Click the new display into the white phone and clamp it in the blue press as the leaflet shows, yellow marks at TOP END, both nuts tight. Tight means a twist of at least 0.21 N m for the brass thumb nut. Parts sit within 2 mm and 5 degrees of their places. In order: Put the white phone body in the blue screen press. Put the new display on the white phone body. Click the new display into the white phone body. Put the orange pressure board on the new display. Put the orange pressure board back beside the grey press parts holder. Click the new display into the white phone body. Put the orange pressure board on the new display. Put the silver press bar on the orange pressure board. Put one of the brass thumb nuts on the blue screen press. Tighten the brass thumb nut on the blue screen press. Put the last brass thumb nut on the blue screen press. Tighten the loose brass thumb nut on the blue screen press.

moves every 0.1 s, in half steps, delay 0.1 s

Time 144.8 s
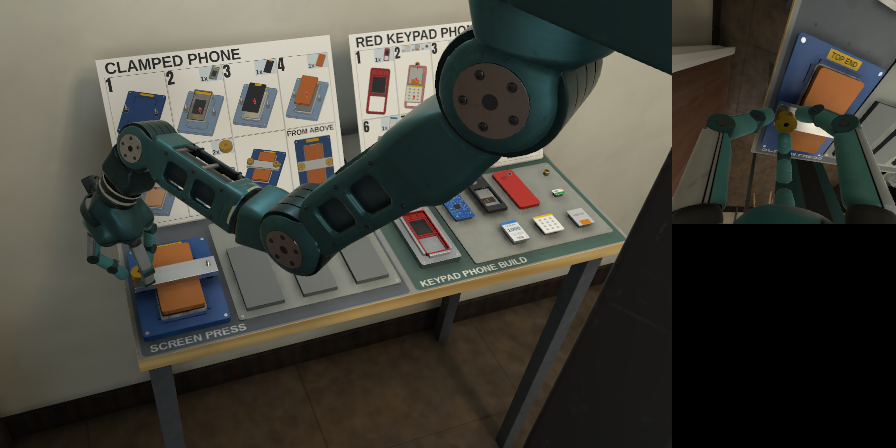C542 R436692428509599504592490537032t500477652i522512653m478513653e501632395

R502498497499376502500t500498500
R504498498498376499500
R504498498498378499500
R505500499498378499500t500499501
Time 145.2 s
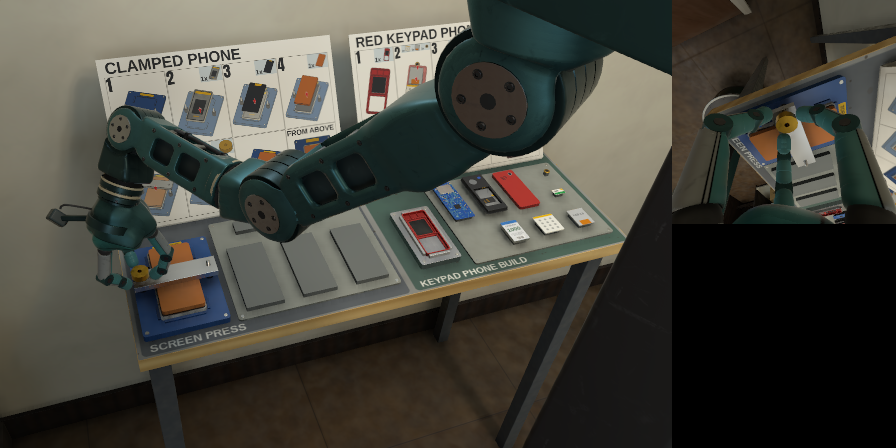C542 R436692428503600509530490595034t500475652i522513653m477513653e493623401

R507500500498376499500
R506498501498376499500t500499500
R505498503501376498500
R505498503501376498500
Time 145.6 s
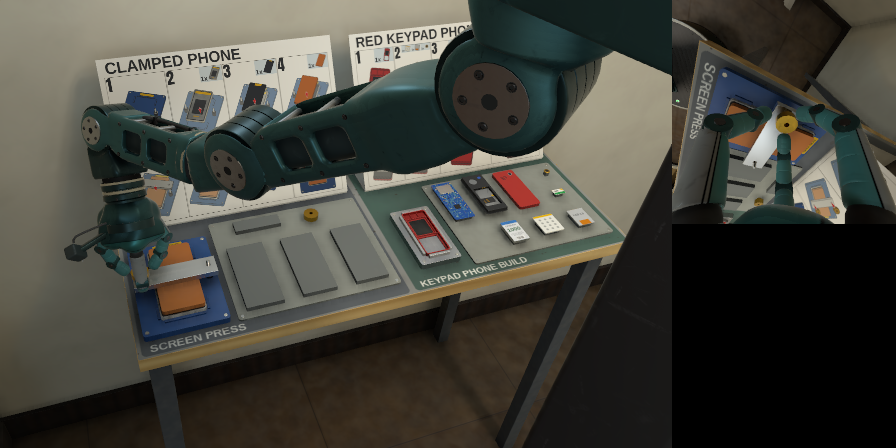C542 R437692428495600508446491583035t500474652i522513653m477513653e483611404

R504498505501376498500
R501498505500376500500
R501500505501376498500
R501500505501378498500
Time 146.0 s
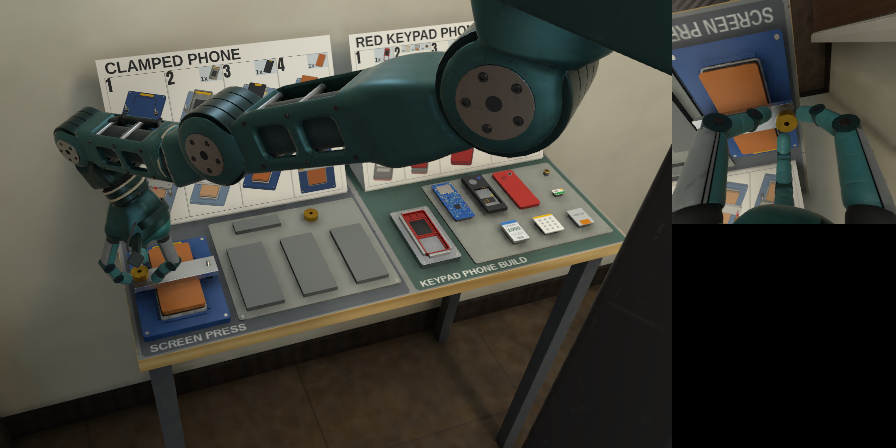C542 R438692429491600502403491522035t500474652i522513653m477513653e479608402

R499500506503376499500
R496500507502376501500
R495502504502376501500
R494500503502376501500
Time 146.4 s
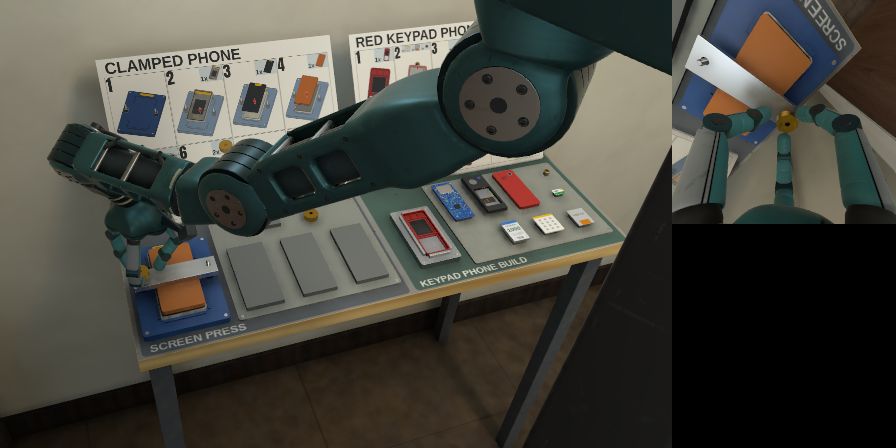C542 R437692430494600493428491431035t500474652i522513653m477513653e487622393

R494502503502376501500
R494500503500376500500
R495500501500376500500
R497500498502376501500
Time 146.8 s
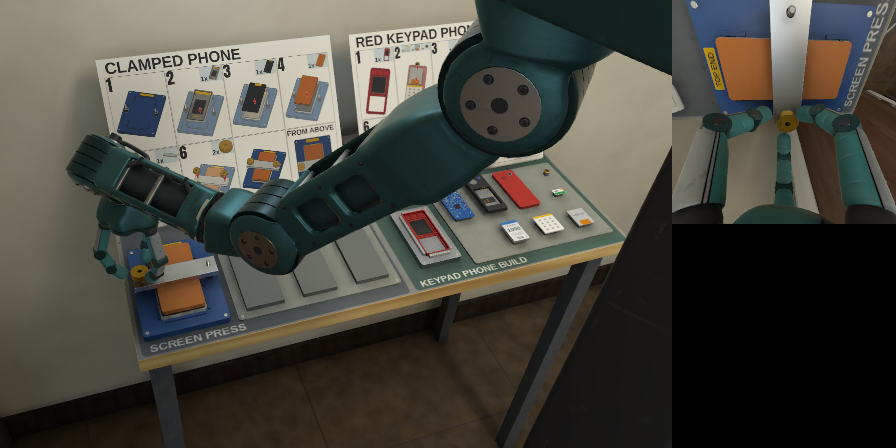C542 R436692430501600491497491400035t500474652i522513653m477513653e494629390

R498502496501378503500
R499504495501398503500
R501504494501426503500
R503504495500458500500
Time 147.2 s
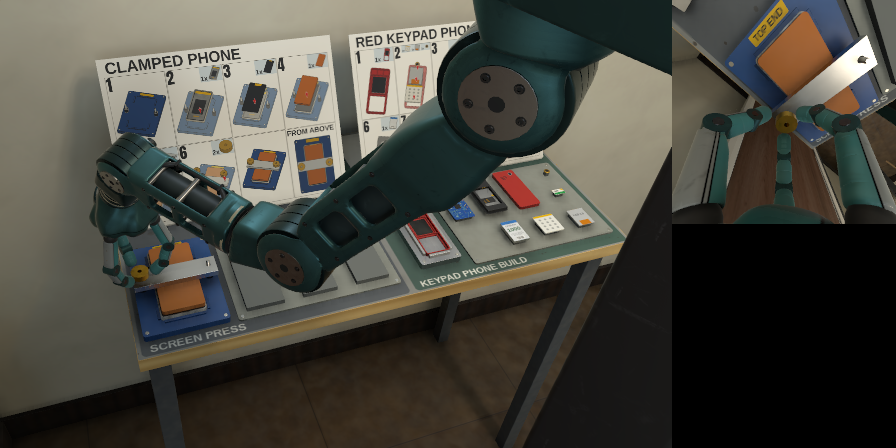C542 R436692429506600495572492431035t500474652i522513653m477513653e503636388

hold
hold
Ri499499499m502499499
R502500501499502502500t500504500i495497499m506497499
R502502501500504500500i495497500
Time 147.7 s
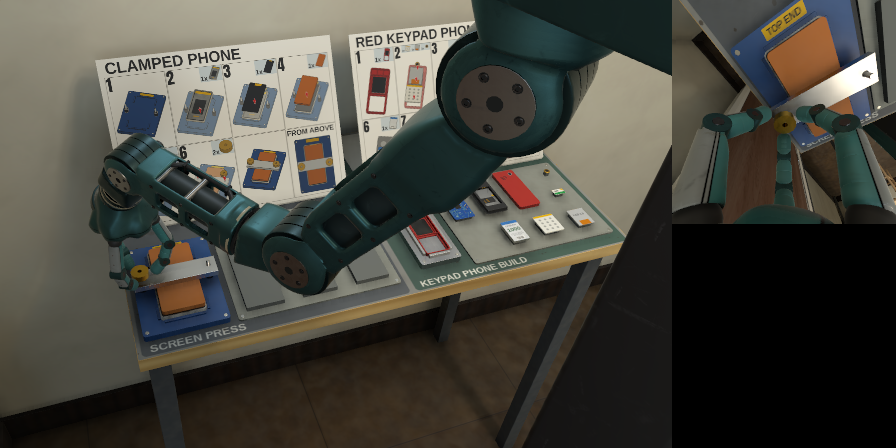C542 R436693429507600495577491436034t500474652i521512652m478513653e504636388

R500502500500508500500t500504500
R498500499500512500500t500504500i496498500m499500500
R500500500500520500500t500504500i500500499
R499500502500530500500t500504500i500500499
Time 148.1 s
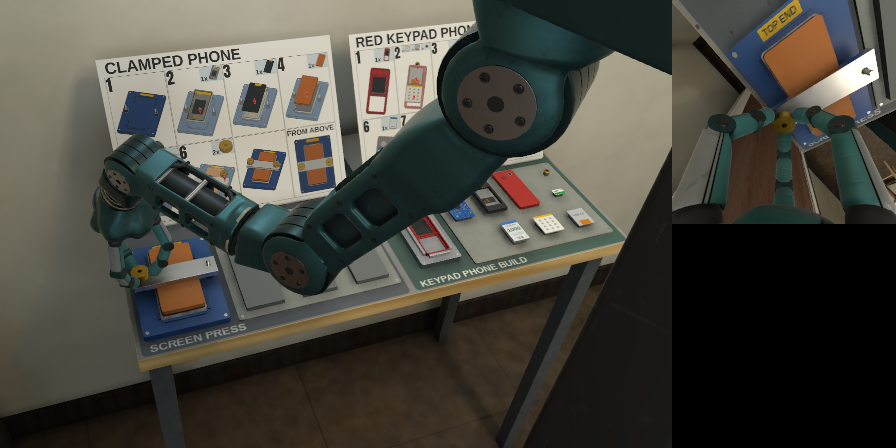C542 R437693429506600495572492431026t500479652i518510653m481511653e503636388

R498500503500548500500t500501499i495497498m505497498
R500498504500568500500t500505497i489494495m510494496
R502498504500594500500t500508496i485491494m514492494
R501496505500614500500t500508496i485491492m515492493
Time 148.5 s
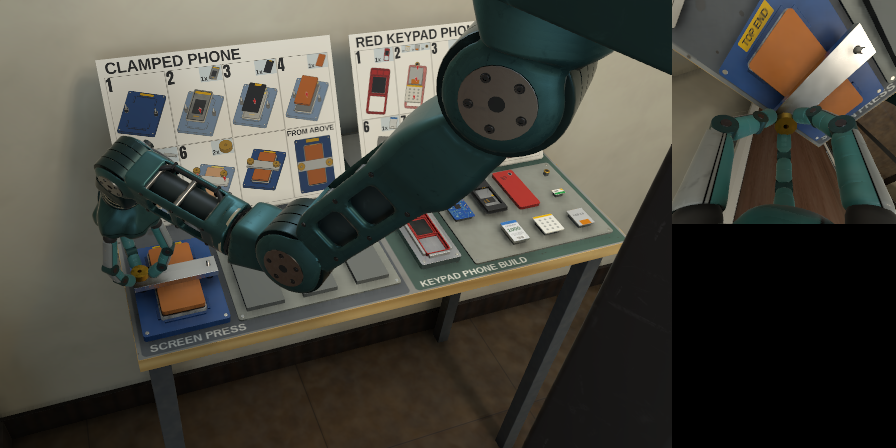C542 R437693430504600492540491409023t500482651i517510652m481511652e500634388

R502496504500624500500
R502496504503626499500
R503496502503626499500
R504496500501626498500t500506498
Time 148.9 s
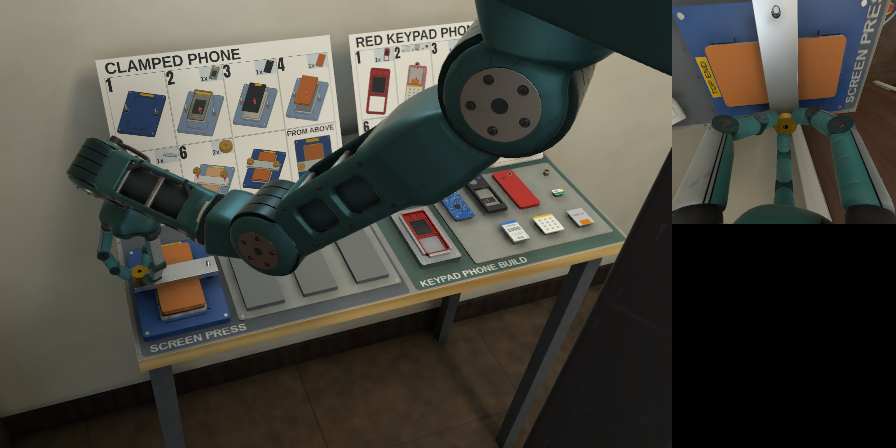C542 R437693430496600492456491411022t500483651i517510652m481511652e490626391

R503496499500626500500
R503496499500626500500m515492493
R504498498500626500500i485492493
R502496497498626499500
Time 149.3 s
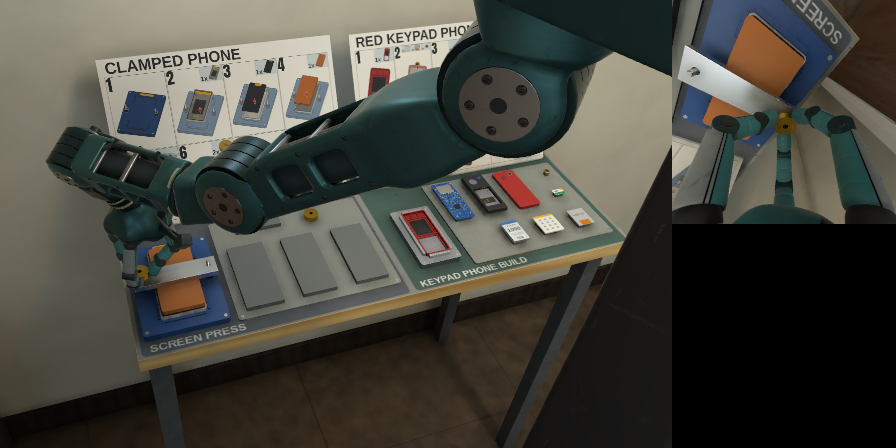C542 R437693429491600499403491477022t500483651i517510652m482511652e481614398

R502496497498620499500e471422546
R502496497497616501500
R500498496497616501500
R500498496499622502500
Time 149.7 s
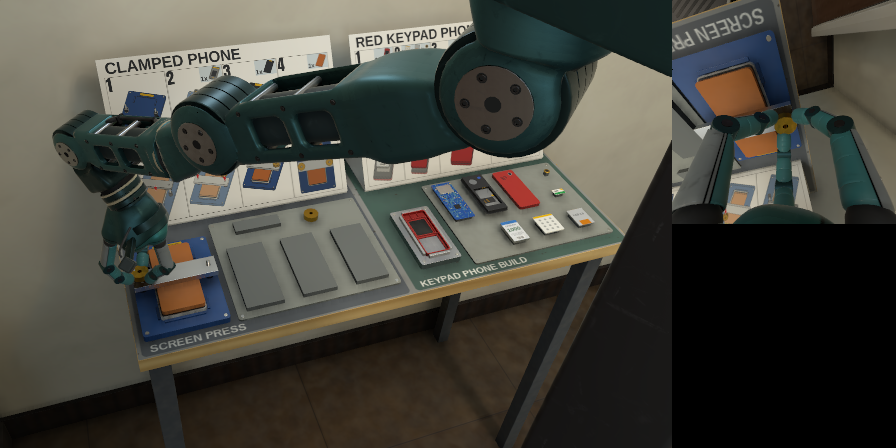C542 R437693428493600506419491557022t500483651i517510653m482511652e479605405

R498498496499626502500
R498498496498626503500
R495498497498626503500
R495498497498626503500
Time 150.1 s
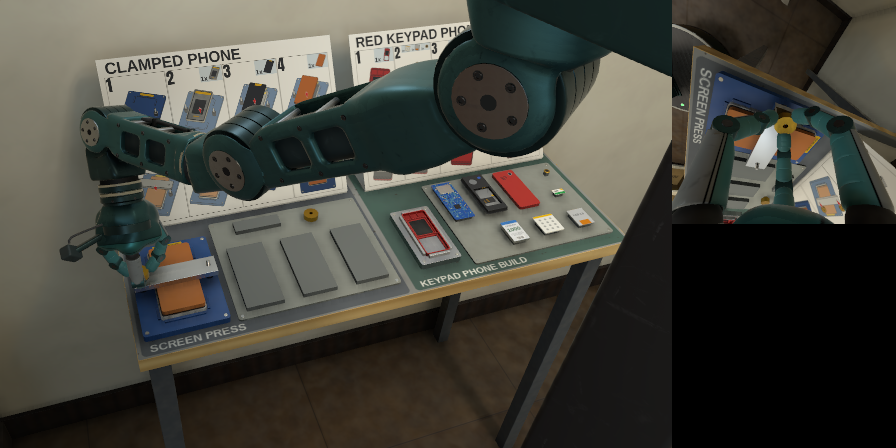C542 R437693428499599510482490598022t500483651i517510653m482511653e487616404

R496498500499626502500
R496498500501626503500
R495498501501628503500i484492492m515492492
R495498501500628504500
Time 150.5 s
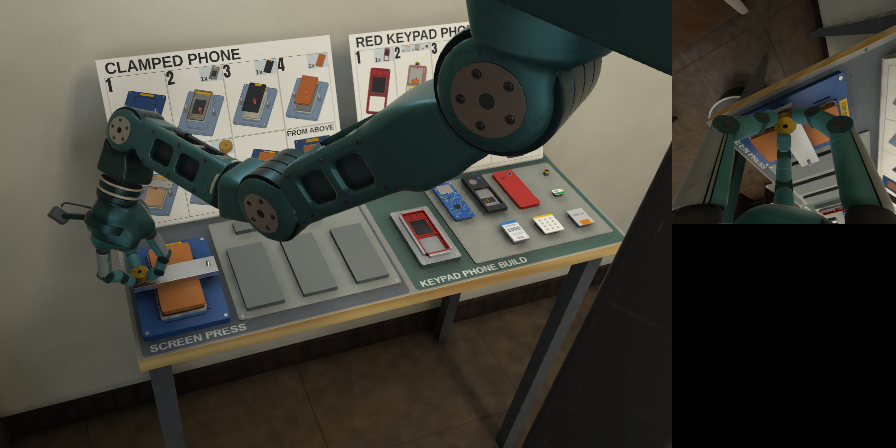C542 R436693429508599507573489568022t500483651i517510653m482511653e499630397

R496498502502626504500
R498498503502624504500i484492492m515492492
R501500503502602504500i484492492m515492492
R503500499502572504500i484493492m515492492
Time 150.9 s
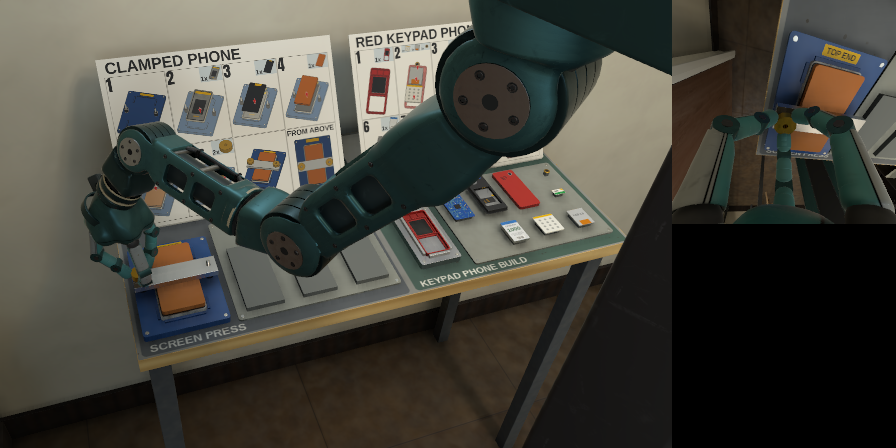C542 R436693429510600499599490487022t500483651i517510653m482511652e504635391

R504500498502540501500i484493492m515492492
Ri484493492m515492493
Ri485493492m514493493
Ri485493492m514493493
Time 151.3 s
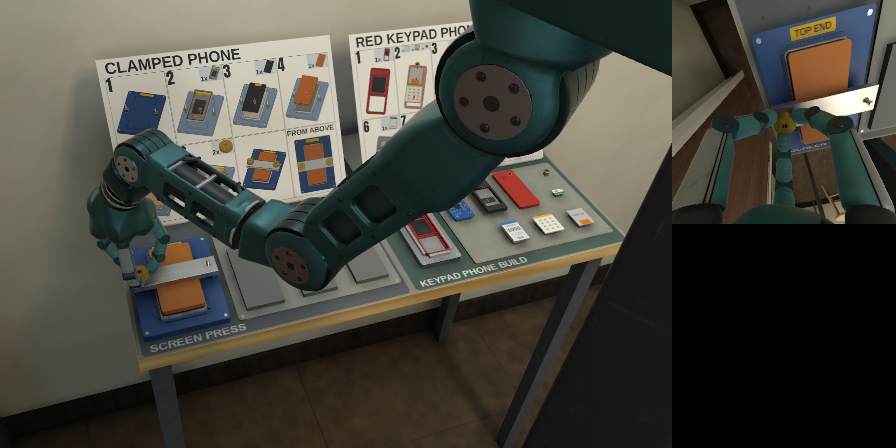C542 R436693429508600497593491463022t500482652i517510652m482510652e504636390

R501500498t500507497i486493493m513493494
R501500498500498500500t500503499i494497498m506497498
R501500498500494500500t500499500i501500500m499500500
R501500498500482500500
R498498499500468500500t500498500i501501500m499501500
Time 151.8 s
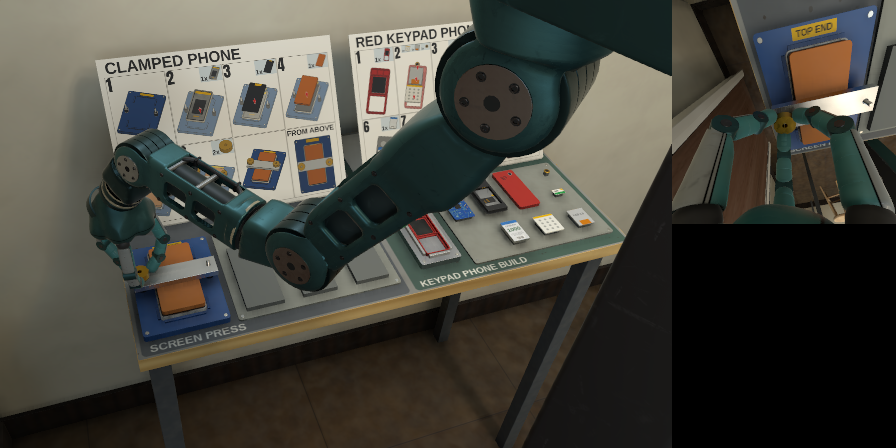C542 R436693429509600498594491468025t500480652i518511653m481511652e504636390

R497498498500446500500t500498500i501501500m498501500
R495496497500422500500t500497500i503502500m496502500
R496496495498400499500i503502499
R498496496498386499500m499501500
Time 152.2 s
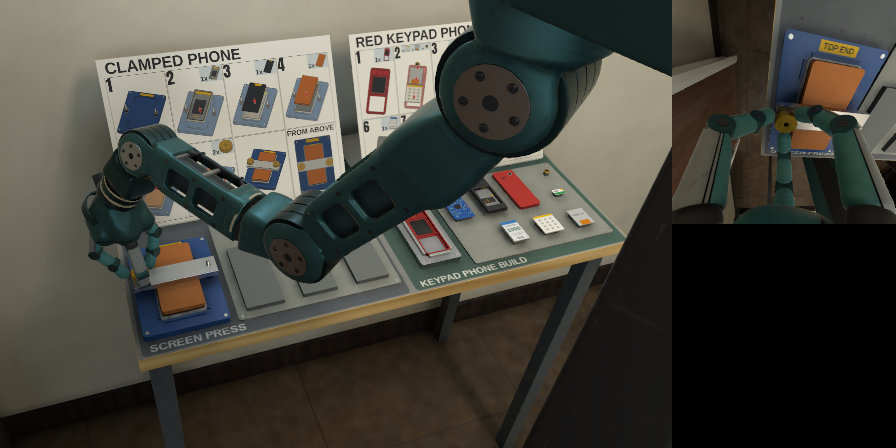C542 R436692428509600502598490519032t500477652i521512653m478513652e502634393

R500498496500378500500
R502498497500376500500t500499500
R504498498498376499500t500498500
R505498499498378499500
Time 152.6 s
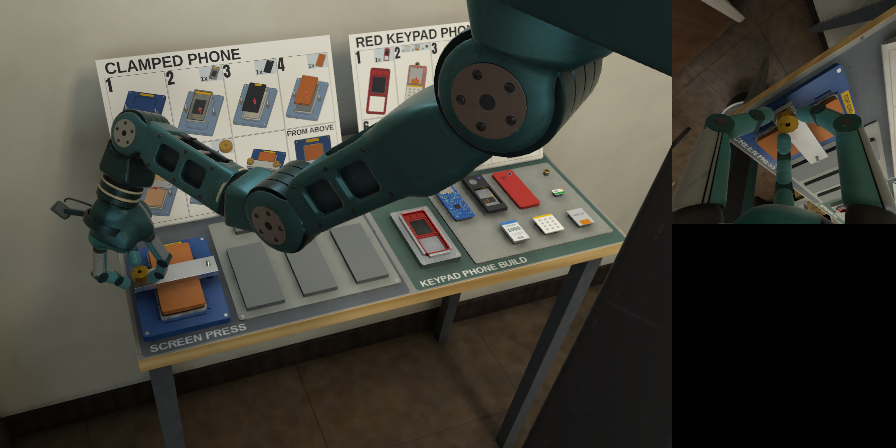C542 R436692428505599509557490582033t500476652i522513652m478513652e498629398

R505500499498378499500t500498500
R504500500498376499500m499500500
R505498503498376499500
R506498501499376497500
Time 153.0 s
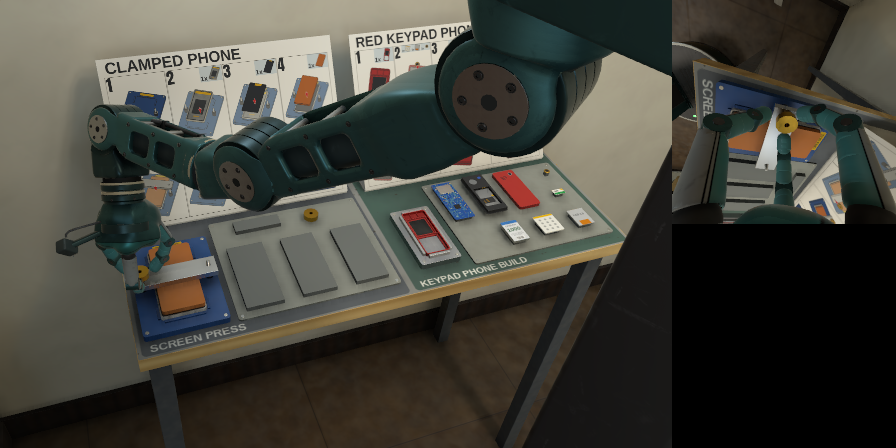C542 R437692428496600509463491592035t500474652i522513652m478513652e485614404

R506498501501376498500
R502498504500376500500
R501500505501376498500
R500498507501376498500
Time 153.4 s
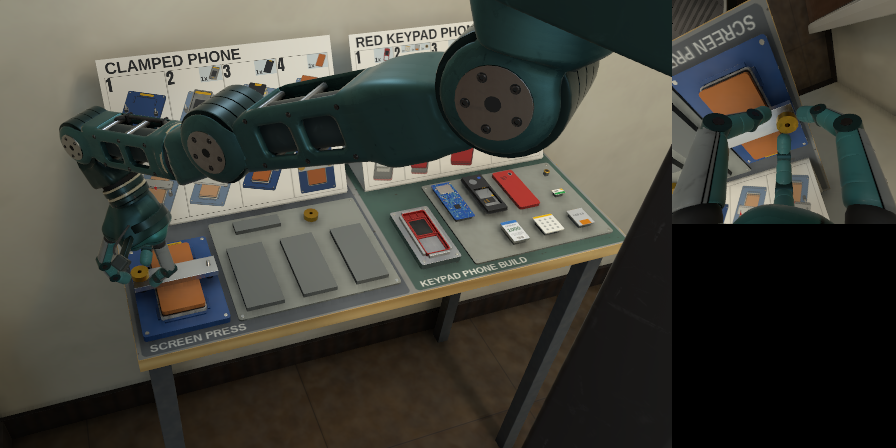C542 R438692429491600503405491530035t500474652i522513652m477513652e479607402

R501502505501376498500
R500502504500376500500
R497500505502376501500
R495500504502378501500
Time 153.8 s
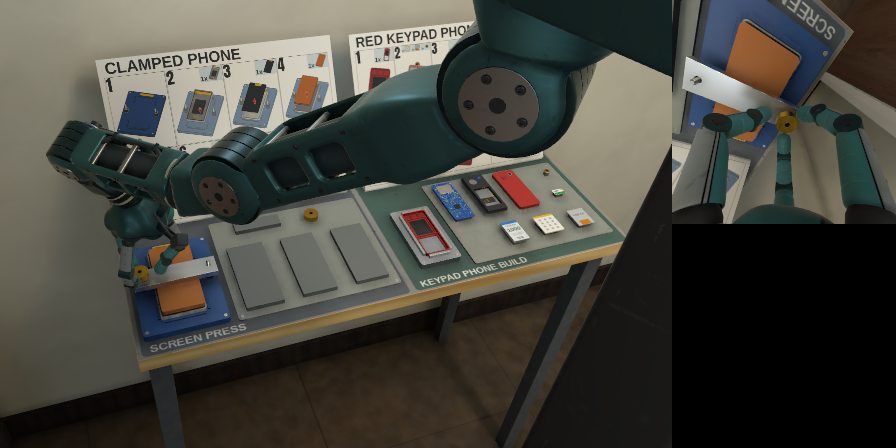C542 R438692430493600495416491446035t500474652i522513652m477513652e485620394

R495500504502376501500
R495500504502376501500
R495500501502376501500
R494502499500376500500
